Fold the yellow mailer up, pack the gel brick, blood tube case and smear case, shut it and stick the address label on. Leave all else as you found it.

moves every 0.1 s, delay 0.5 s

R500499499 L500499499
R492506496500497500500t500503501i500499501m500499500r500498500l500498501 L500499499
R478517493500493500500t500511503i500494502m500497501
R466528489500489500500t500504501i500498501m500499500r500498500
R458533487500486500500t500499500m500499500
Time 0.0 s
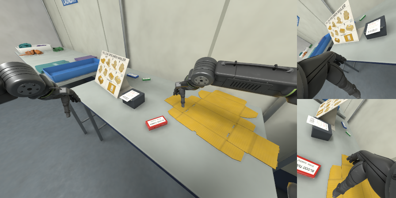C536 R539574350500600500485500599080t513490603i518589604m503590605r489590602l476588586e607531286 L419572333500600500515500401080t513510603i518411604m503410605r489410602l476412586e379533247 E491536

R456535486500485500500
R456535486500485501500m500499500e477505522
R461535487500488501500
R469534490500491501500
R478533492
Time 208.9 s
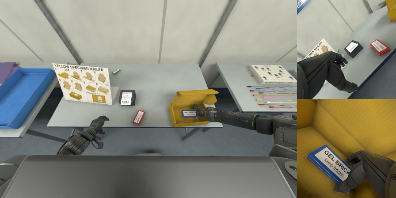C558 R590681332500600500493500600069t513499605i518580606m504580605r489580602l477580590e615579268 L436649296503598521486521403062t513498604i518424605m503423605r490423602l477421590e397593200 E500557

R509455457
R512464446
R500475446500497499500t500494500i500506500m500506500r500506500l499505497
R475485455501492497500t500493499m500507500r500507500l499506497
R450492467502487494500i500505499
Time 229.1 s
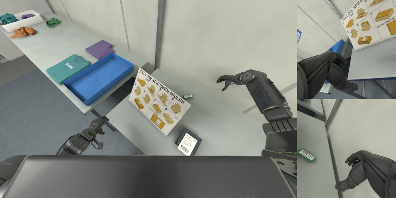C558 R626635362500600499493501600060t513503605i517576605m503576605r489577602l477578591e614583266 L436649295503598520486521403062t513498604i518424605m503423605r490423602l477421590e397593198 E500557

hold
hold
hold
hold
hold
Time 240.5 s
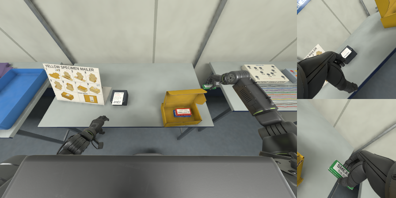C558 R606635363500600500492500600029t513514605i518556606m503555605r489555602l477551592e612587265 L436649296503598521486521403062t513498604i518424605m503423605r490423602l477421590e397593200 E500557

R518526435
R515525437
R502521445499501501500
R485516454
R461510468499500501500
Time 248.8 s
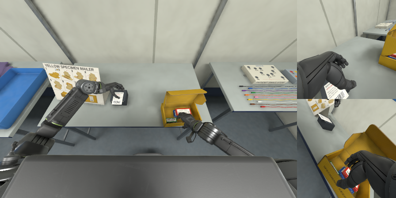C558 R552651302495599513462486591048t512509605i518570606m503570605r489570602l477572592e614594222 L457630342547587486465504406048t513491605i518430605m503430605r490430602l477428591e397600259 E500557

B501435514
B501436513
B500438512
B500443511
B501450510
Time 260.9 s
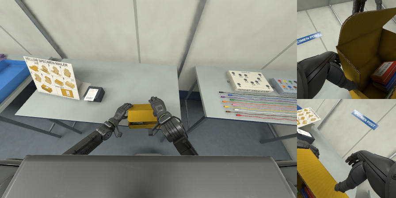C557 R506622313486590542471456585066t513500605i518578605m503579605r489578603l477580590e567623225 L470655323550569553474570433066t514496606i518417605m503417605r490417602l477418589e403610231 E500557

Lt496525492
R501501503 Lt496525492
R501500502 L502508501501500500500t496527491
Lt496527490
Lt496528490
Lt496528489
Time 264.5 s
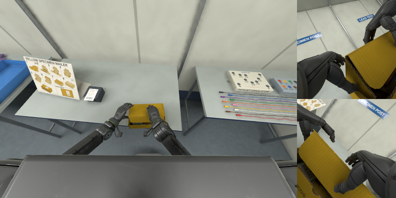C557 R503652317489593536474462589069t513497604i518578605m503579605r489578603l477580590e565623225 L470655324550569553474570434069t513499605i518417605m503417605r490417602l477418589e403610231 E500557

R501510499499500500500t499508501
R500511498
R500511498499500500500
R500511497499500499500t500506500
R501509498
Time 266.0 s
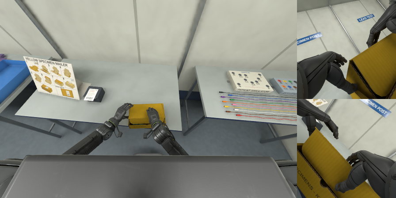C557 R503656315490593535474464590068t512500604i517581605m503580605r489578603l477580590e564623223 L470655324550569553474570434068t513498604i518417605m503417605r490417602l477418589e403610231 E500557

hold
hold
Rt500506501m501499501 Lt501516497
hold
hold
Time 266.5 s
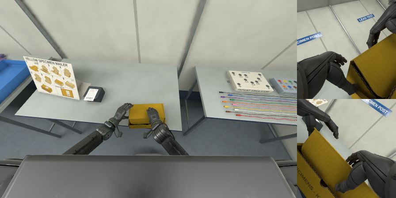C557 R503657315490594533474465590067t513500604i517580605m503579605r489578603l477580590e564623224 L470655324550569553474570434068t514498604i518417605m503417605r490417602l477418589e403610231 E500557

Rt499506501i501496500
Rm500499500
hold
Rt499507500i500497500 L501501500500499499500
Rt499505501i500500501m500502501r500503500l500501499 L501496498500498499500
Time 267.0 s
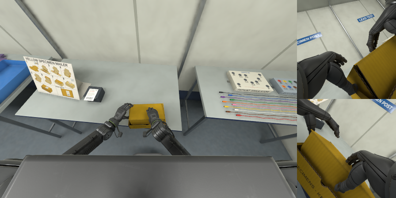C557 R503657315491595529474470592066t513499604i517578605m504578605r489578603l477580590e565623227 L470655324550568553474570434068t514498603i518417605m503417605r490417602l477418589e404610232 E500557

R501502499497499499500t498504501i500502501m499504500r500504500l500503499 L497489497
R502502494494499498500t498503501i500503501m499504500 L491484496501498500500
R502501490492499497500m499503500 L483481496500498500500t500513496i500495499m500494500r500494500l499495497
R502501488491500497500 L476479495498498501500t499503501i500494499m500493500
R501504488490500497500t501498500 L471480491492498503500t498497503r500495500l499495497
R501508489489500497500t501496499m500499500 L469482486486497505500t498494503r500498500
R501511490489500497500t501496499m501498500 L468484482482496507500
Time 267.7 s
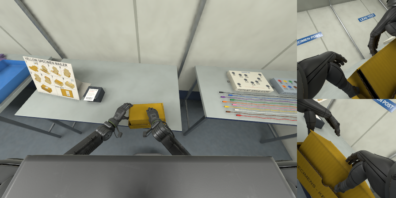C558 R503657314492596527474471592070t513498605i518581606m503581606r489581603l477582589e565623226 L469654322549569554475570433079t515509602i518417605m503417605r490417602l477418589e404610229 E500557

R501512492490500497500i499496500 L468485480480496508500
R500512494492500498500i499496501m501496500e499501508 L467485480479495508500e494485473
R500511497i500497500e503501510 L467485480479495508500
R501511498496499499500i500498500m500495500 L475489485483496507500
R501510499497500499500
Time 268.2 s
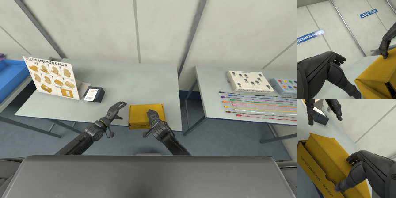C558 R503659310495599515473484595073t512499605i518584605m503585605r489582603l477583588e565623227 L459646319545575549475563426080t513512603i518411604m503411605r490410602l477415587e398604222 E500557

R501508499i500502500
R501506499
R501501499i500503500m500495501
R501495500m501494501
R501488501i501502499m501493501
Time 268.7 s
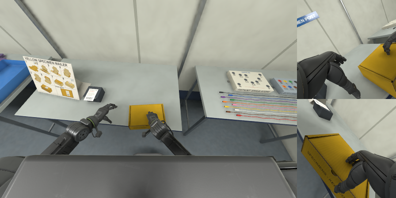C558 R503663308498600507472493596072t512497604i517579606m503584605r489582603l477583588e565624230 L446641312534589529475538411080t513510603i518411604m503410605r490410602l477415587e394598213 E500557

R501483500m500493501
R501484500i501500500m499500500
R501490499m499503500 L501499498l500498499
Ri500499500m500504500
hold
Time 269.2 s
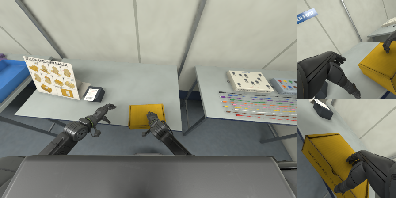C558 R503663308498600506472494596072t512497604i517582606m504582605r489582603l477583588e565624230 L445641311533590527475536410080t513510603i518411604m503410605r490410602l477414587e394597212 E500557

hold
hold
hold
hold
R501499497 L501500500
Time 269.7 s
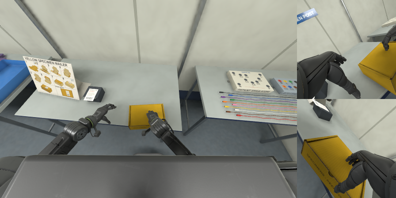C558 R503658308499600505472495596072t512497604i518582605m503582605r489582603l477583588e565624231 L445641311533590527475536410080t513510603i518411604m503410605r490410602l477412586e394597212 E500557

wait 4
R501484499 L480496506504501501500t500495501i500504501m500504500r500504500l500503502
R504470499 L459492512508503502500t500489501i500509501m500510500r500509500l500507504
R521468497500499500500 L441489517512504503500t500487501i500513501m500512500r500512500l500509504
R541477495499498500500 L434487520513504503500i500512500m500512500r500512500l500510504
R558488493 L433487521514502503500i500511500m500512500r500512500l500509503
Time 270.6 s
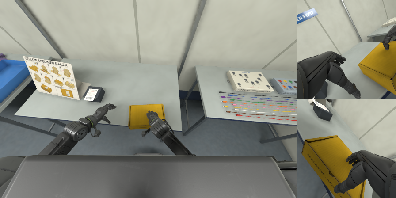C558 R503658307499600505472495596072t512497604i518582605m503582605r489582603l477583588e565624230 L445641311533590527475536410080t513510603i518411604m503410605r490410602l477412586e394597212 E500557

R567492491499497500500e563479487 L435487521514500504500i500511500m500512500r500512500l500509501
R570493491e566472486 L438490520514494504500t500498498i500510500m500511500r500511500
R569494490500498500500 L440494518515488503500t500492500i500504500m500505500r500505500l500505500
R568497490503500500500 L440498516515482502500t500489500i500504500m500504500r500504500l500505500
R568501489506501501500 L440501515516479502500t500495500i500504500
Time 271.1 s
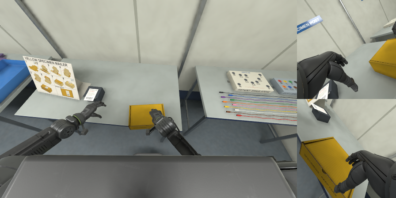C558 R511649306498600505471495596072t512497604i518582605m503582605r489582603l477583588e569623230 L428638317532587536470546416059t513496607i518426606m503424605r490424602l477423591e381580220 E500557

R568504489508502502500 L441502515516478502500t501482497i500512498m500507499
R568506489509503503500 L445502515515479502500t500498500i500500499m500501500
R568506490510503503500 L461502511511485502500t500491498i500502499m500502499
R565506490509503502500 L478502506506491501500t499505501i500494501m500497501
R547504493507502501500
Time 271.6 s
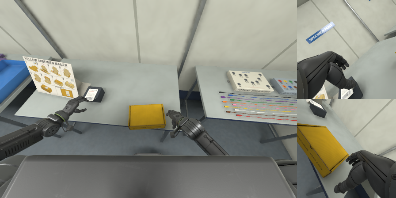C558 R537647303498600506469494595072t512497604i518582605m503582605r489582603l477583588e594612224 L402635325523580556478560423038t513488605i518437606m503436605r490436602l477434592e374566228 E500557

R527502495
R511501498 Lt500502500
hold
hold
hold
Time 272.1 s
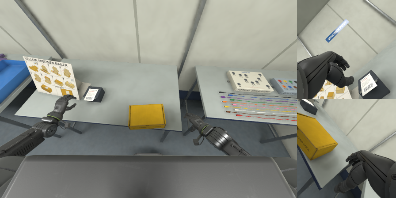C558 R564650299494598518473481594072t512497604i518582605m503582605r489582603l477583588e611592211 L384635331508570571492572431029t513481604i518440605m503439605r490437602l477435592e379579224 E500557

hold
hold
R500505500e500506500 L501504500e500505500
R500513500e500514500 L501513500e500513500
R500523500e500523500 L501523500e500522501
R500529499e499528500 L500529500e500528501
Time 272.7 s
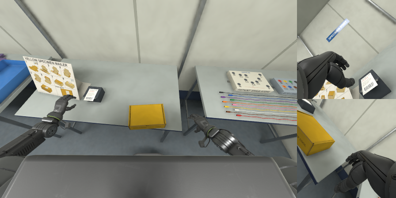C558 R568650299494598520474479594072t512497604i518582605m503582605r489582603l477583588e613587208 L384635331508570571492572431033t512484604i518438605m503437606r490437602l477435592e379580223 E500557

R500530499e500529500 L500530499e500529501
R500526499e501527500 L500525499e499527499
R501517500 L501516499
hold
hold
hold
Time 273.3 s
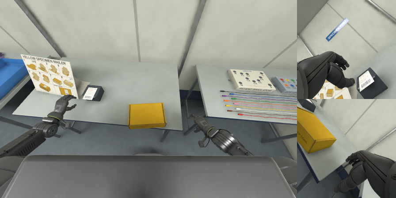C558 R568650299494598520474479594072t512497604i518582605m503582605r489582603l477583588e613588208 L384636331508570571493572431033t512484604i518438605m503437606r490437602l477435592e379580224 E500557

hold
R500500499
Le495493506
Le490483514
Le486474522
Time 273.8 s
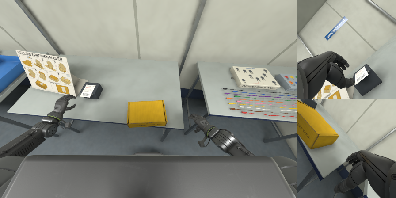C558 R568650299494598520474479594072t512497604i518582605m503582605r489582603l477583588e613587208 L384635331508570571492572431033t512484604i518438605m503437606r490437602l477435592e379580223 E500557

L500500500e486470527
Le488471528
Le491474526
Le493478524
Le495482521
hold
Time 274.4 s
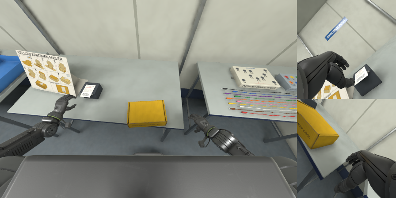C558 R568650299494598520474479594072t512497604i518582605m503582605r489582603l477583588e613587208 L384635331508569572492572431033t512484604i518438605m503437606r490437602l477435592e377576226 E500557

hold
hold
hold
L500499499
hold
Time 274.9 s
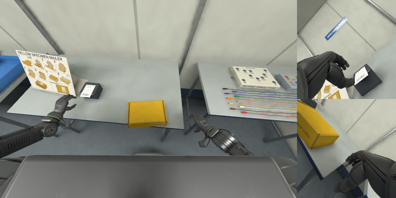C558 R568650299494598520474479594072t512497604i518582605m503582605r489582603l477583588e613587208 L384635331508569572493572431033t512484604i518438605m503437606r490437602l477435592e373566237 E500557

hold
L500511508504500500500e506523501
L500523517507500499500
L501533525510500499500
L501536528511500499500m500500499
L502533527510500499500
L503529526509500499500
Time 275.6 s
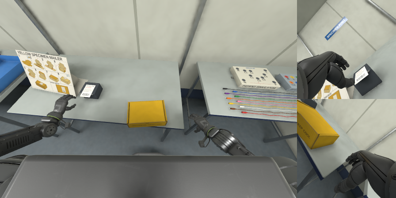C558 R568650299494598520474479594072t512497604i518582605m503582605r489582603l477583588e613587208 L384635331508570571493572431033t512484604i518438605m503437606r490437602l477435592e373564238 E500557

L504521524507500499500
L504514523505500500500
L504507520503500500500
L502503518
L502500517
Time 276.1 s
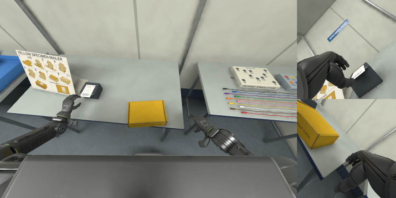C558 R568650299494598520474479594072t512497604i518582605m503582605r489582603l477583588e613587208 L384646340509560579493580440033t512484604i518438605m503438605r490437602l477435592e381585242 E500557

L502499516
L501499511
hold
hold
hold
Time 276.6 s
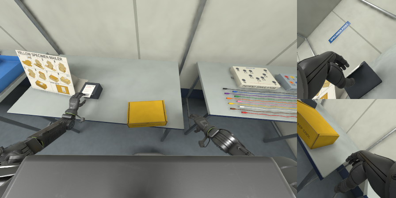C558 R568650299494598520474479594072t512497604i518582605m503582605r489582603l477583588e613587207 L385652349509554583494584446033t512484604i518438605m503437605r490437602l477435592e389595250 E500557

hold
hold
hold
hold
L499499499
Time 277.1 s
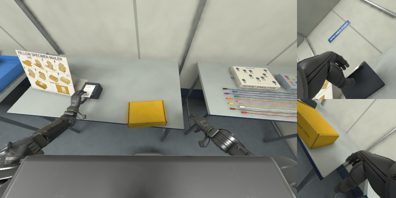C558 R568650299494598520474479594072t512497604i518582605m503582605r489582603l477583588e613587207 L385652353509554583494584446033t512484604i518438605m503437605r490437602l477435592e391597254 E500557

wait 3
Lt500498500i500503500m500502500r500503500l500503500
Lt500495500i500505500m500504500r500505500l500505500
Li500505500r500505500l500505500
Lt500496500i500505500m500504500r500505500l500505500
Lt500496500i500505500m500504500r500505500l500505500
Li500505500m500504500r500505500l500505500
Lt500496500i500506500m500504500r500505500l500505500
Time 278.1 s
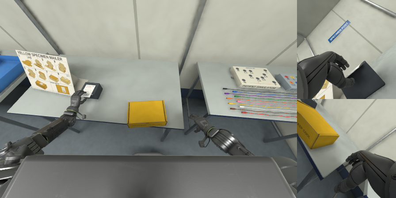C558 R568650299494598520474479594072t512497604i518582605m503582605r489582603l477583588e613587207 L385652353509554583494584446031t512483604i518439605m503438605r490439602l477437592e391597254 E500557

Lt500496500i500506500m500504500r500505500l500505500
Lt500496500i500506500m500504500r500505500l500505500
Lt500496500i500506500m500504500r500505500l500505500
Lt500496500i500506500m500504500r500506500l500505500
Lt500496500i500505499m500504500r500506500l500505500
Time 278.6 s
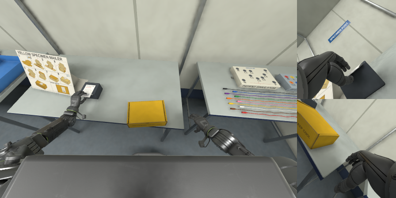C558 R568650299494598520474479594072t512497604i518582605m503582605r489582603l477583588e613587207 L385652353509554583494584446018t513477604i518447606m503445605r490447602l477444592e391597254 E500557

Lt500496500i500504499m500504500l500505500
Lt500495500i500502499m500505500
Lt500495500i500501500m500505500
Lt500498499m500503500r500501500l500501500
Lt501492497i499506498m500500499r500502499l500503500
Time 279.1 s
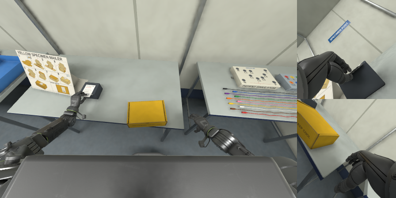C558 R568650299494598520474479594072t512497604i518582605m503582605r489582603l477583588e613587207 L385652353509554583494584446005t513471604i518455606m503451605r490455603l477452592e391597254 E500557

Lt501486494i499510496m500501498r500503498
Lt502481492i499511495m501502498r500503498
Lt502483493i499511495m501503498
Lr501503499l500501500
Lm500503499
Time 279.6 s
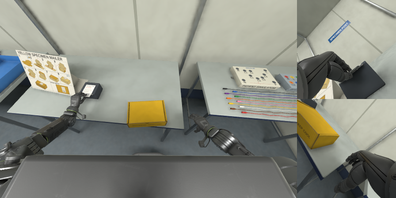C558 R568650299494598520474479594072t512497604i518582605m503582605r489582603l477583588e613587208 L385652353509554583494584446001t513469605i518456606m503456605r490457603l477456592e391597254 E500557

Lt502485494i498512495
L501497500
L501495501m500502499
L501492501
L501491502
L501488503
L501485504
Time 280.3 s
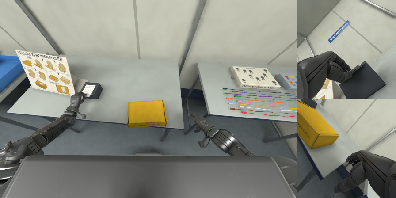C558 R568650299494598520474479594072t512497604i518582605m503582605r489582603l477583588e613587208 L385652354509554584494584446000t513467604i518457606m504456604r490458602l477460592e391597254 E500557

L501483505
L501482505
L501482505
L501482505
L501483505
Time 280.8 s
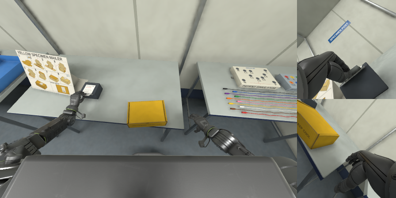C558 R568650299494598520474479594072t512497604i518582605m503582605r489582603l477583588e613587207 L385649354509555583494584446000t512466604i516458605m504457604r490458602l477460592e390595253 E500557

L501482505
L500481505
L501478504
L501474502
L501469501e487481493
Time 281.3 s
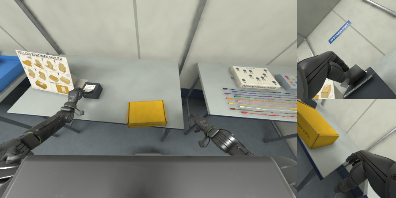C558 R568650299494598520474479594072t512497604i518582605m503582605r489582603l477583588e613587207 L385643357509555583494584446000t512465603i515458605m504456604r490460601l477460592e387592252 E500557

L500466500e486478492
L500465499e486477492
L500474499
L501484499
Li501512495
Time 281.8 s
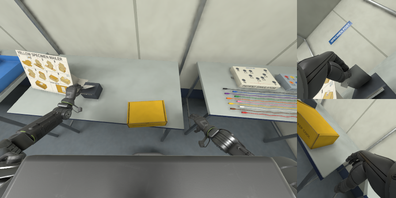C558 R568650299494598520474479594072t512497604i518582605m503582605r489582603l477583588e613587207 L386635359509555583494584446000t512465603i515458605m504456604r490460601l477460592e384588250 E500557

hold
hold
L510496496t502487495i499510496
L521493492500499500500
L534492489500498500500t501487495i498508496
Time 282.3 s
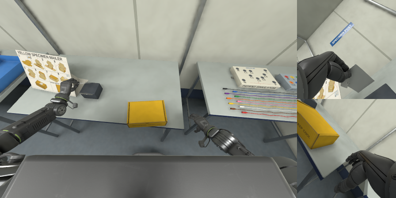C558 R568650299494598520474479594072t512497604i518582605m503582605r489582603l477583588e613587208 L386624359509555583494584446000t512465603i515458605m504456604r490460601l477460592e379581248 E500557

L542492486
L551495484501498500500
R498498502499499500500t500503500i499496500m500498500r500498500l500498501 L558497482501498500500e506514486
R485491513495495498500t500508500i499490500m500492500r500493500l500493503 L564499480501498500500
R472483526489490495500t500512500i500487500m500488500r500489500l500490503 L566499480501498500500t502488495i497510496m500504498
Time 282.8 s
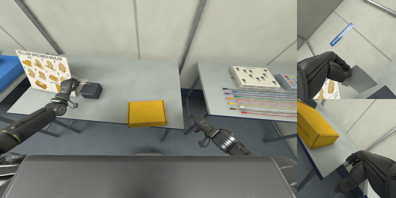C558 R568650299494598520474479594072t512497604i518582605m503582605r489582603l477583588e613587207 L388623358509555583494584446000t513465604i520459605m504455605r490460601l477460592e379580246 E500557

R462477537485486493500t500511500i500487500m500488500r500489500l500489502 L566500480500498500500
R459474540483483491500t500511500i500487500m500488500r500489500l500489501 L566500480500498500500
R459475539485481493500t500511500i500489500m500488500r500489500l500488500 L565500480500498500500i500513494
R460477535489478495500t500510500i500495500m500495500r500489500l500494500 L566500479501498500500
R463482531495476498500t500503500i500497500m500494500r500494499l500496500 L565499479501498500500
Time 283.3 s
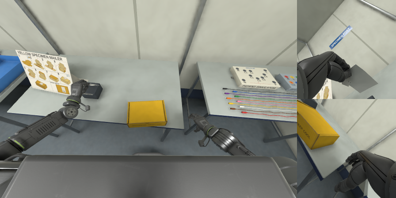C558 R567649300495598519473481594066t512500605i517578605m503579605r489580603l477581590e614587210 L408621352506554584496584446000t513465603i519458605m504455605r490460601l477460592e380584241 E500557

R466485528499474501500t500503500r500496499l500497500 L566499479501498500500i502514494
R468489527501474503500t500503499i500497500m500497499r500499500 L566499479500498500500
R469490527502474504500t501513497i500493499m500496499 L566499480500498500500
R469491527503474504500t500502500i500499500m500499500 L566499480500498500500
R471491525503475504500i500502500 L566499480501498500500
